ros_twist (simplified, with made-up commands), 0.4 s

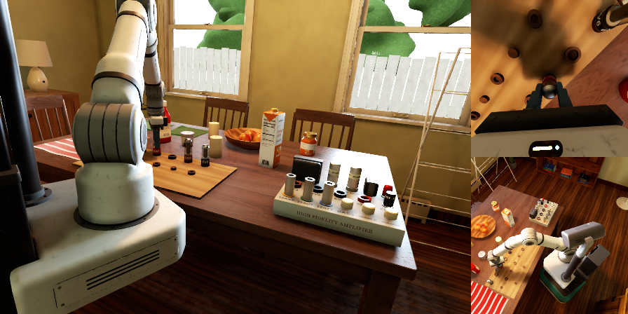R 400 500 59, 0 0 -100, 36 93 1, 28. Base. Camera -117 -536 400, 65 69 -32, 74 -67 6

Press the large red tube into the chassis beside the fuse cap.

twist: {linear: {x: 0.003, y: -0.009, z: 0.068}, angular: {x: 0.00, y: 0.00, z: 0.00}}
gripper: {position: 0.000}
cmd_vel: {linear: {x: 0.000, y: 0.000}, angular: {z: 0.000}}
